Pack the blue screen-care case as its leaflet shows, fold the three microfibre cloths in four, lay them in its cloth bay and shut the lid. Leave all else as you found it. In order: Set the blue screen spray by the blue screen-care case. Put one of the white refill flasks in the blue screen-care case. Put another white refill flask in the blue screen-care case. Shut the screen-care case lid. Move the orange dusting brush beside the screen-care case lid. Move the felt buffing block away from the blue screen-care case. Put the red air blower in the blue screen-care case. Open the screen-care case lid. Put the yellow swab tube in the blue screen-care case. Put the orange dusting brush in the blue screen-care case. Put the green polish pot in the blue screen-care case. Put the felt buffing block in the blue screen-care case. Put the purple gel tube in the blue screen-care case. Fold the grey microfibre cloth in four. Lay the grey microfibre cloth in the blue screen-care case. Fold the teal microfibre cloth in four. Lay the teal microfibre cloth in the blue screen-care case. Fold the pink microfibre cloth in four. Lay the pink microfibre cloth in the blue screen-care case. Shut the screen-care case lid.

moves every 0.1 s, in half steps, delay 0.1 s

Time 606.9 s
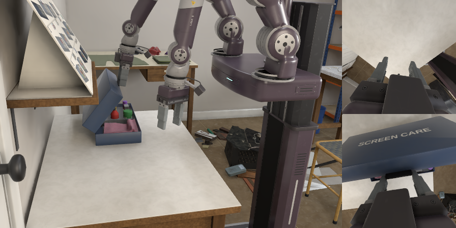C520 R453594593483598496477500597070e506482595 L503601495490600499569507572060e531478498

R529526506
R529526506
R527528506501500496500
R526528505
R524530505
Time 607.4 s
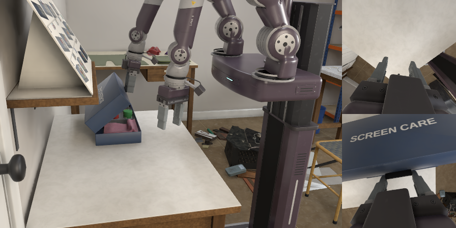C520 R460602594484599496477500597070e505485596 L503601495490600499569507572060e531478498

R524530505501500496500
R520528505
R520530505
R518530504500500498500
R516530504
